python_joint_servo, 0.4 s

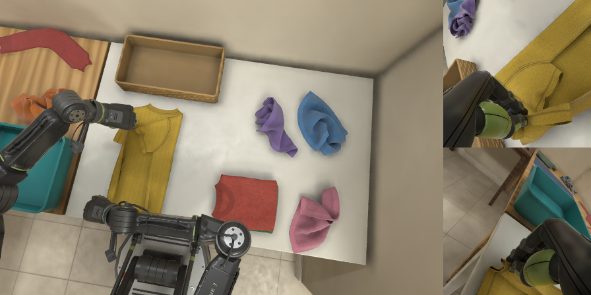R joints 69 20 -89 113 67 -45 3, 317 121 46, 0 18 -98, 0 98 18, 0, tips 13 43 124, 22 51 126, 3 52 126, -13 47 122, -28 49 110. L joints 82 19 -73 57 87 -75 -55, 620 93 105, 18 26 -95, -7 97 25, 0, tips 16 -40 125, 21 -51 126, 5 -49 125, -13 -47 122, -27 -49 109. Torso joints 349. Base. Camera 443 -265 897, 19 3 -98, 16 -99 0
right.servo_j([1.202, 0.355, -1.552, 1.977, 1.169, -0.778, 0.057])
right.gripper.move(0.000)
right.move_thumb(0.013, 0.043, 0.124)
right.move_index(0.022, 0.051, 0.126)
right.move_middle(0.003, 0.052, 0.126)
right.move_ring(-0.013, 0.047, 0.122)
right.move_little(-0.028, 0.049, 0.110)
left.servo_j([1.428, 0.324, -1.283, 0.998, 1.523, -1.313, -0.966])
left.gripper.move(0.000)
left.move_thumb(0.016, -0.040, 0.125)
left.move_index(0.021, -0.051, 0.126)
left.move_middle(0.005, -0.049, 0.125)
left.move_ring(-0.013, -0.047, 0.122)
left.move_little(-0.027, -0.049, 0.109)
torso.move(0.349)
base.move(0.000, 0.000, 0.000)

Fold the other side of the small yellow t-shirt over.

right.servo_j([1.160, 0.438, -1.546, 2.019, 1.167, -0.698, -0.001])
right.move_thumb(0.023, 0.089, 0.092)
right.move_index(0.018, 0.020, 0.109)
right.move_middle(0.006, 0.035, 0.116)
right.move_ring(-0.013, 0.048, 0.122)
right.move_little(-0.028, 0.050, 0.110)
left.servo_j([1.417, 0.219, -1.351, 1.001, 1.415, -1.279, -1.024])
left.move_thumb(0.023, -0.089, 0.091)
left.move_index(0.018, -0.021, 0.110)
left.move_middle(0.005, -0.035, 0.117)
